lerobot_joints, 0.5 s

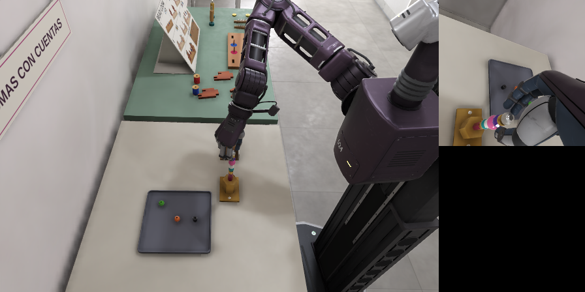R joints 123 48 -124 132 -98 46 -141, 394 -83 188, -10 -10 -99, 67 73 -14, 24, tips 13 21 104, 20 58 105, 5 58 105, -8 34 55, -18 33 50. Torso joints 692. Base. Camera 501 466 832, -8 -66 -74, -100 9 3
{"j1.pos": 123.0, "j2.pos": 47.7, "j3.pos": -123.8, "j4.pos": 132.2, "j5.pos": -97.6, "j6.pos": 45.7, "j7.pos": -141.2, "grip.pos": 30, "thumb_x.pos": 12.8, "thumb_y.pos": 20.8, "thumb_z.pos": 104.1, "index_x.pos": 19.6, "index_y.pos": 57.7, "index_z.pos": 105.2, "middle_x.pos": 5.2, "middle_y.pos": 57.8, "middle_z.pos": 104.9, "ring_x.pos": -8.2, "ring_y.pos": 33.7, "ring_z.pos": 55.4, "little_x.pos": -18.0, "little_y.pos": 32.9, "little_z.pos": 49.8, "t1.pos": 692.3, "forward.pos": 0.0, "left.pos": 0.0, "turn_left.pos": 0.0}

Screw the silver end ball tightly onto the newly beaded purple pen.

{"j1.pos": 121.3, "j2.pos": 48.7, "j3.pos": -122.8, "j4.pos": 129.1, "j5.pos": -88.4, "j6.pos": 43.3, "j7.pos": -161.8, "grip.pos": 30, "thumb_x.pos": 12.9, "thumb_y.pos": 20.7, "thumb_z.pos": 104.1, "index_x.pos": 19.5, "index_y.pos": 58.0, "index_z.pos": 105.1, "middle_x.pos": 5.2, "middle_y.pos": 57.4, "middle_z.pos": 104.9, "ring_x.pos": -8.3, "ring_y.pos": 34.0, "ring_z.pos": 55.0, "little_x.pos": -17.8, "little_y.pos": 33.6, "little_z.pos": 49.8, "t1.pos": 692.3, "forward.pos": 0.0, "left.pos": 0.1, "turn_left.pos": 0.0}
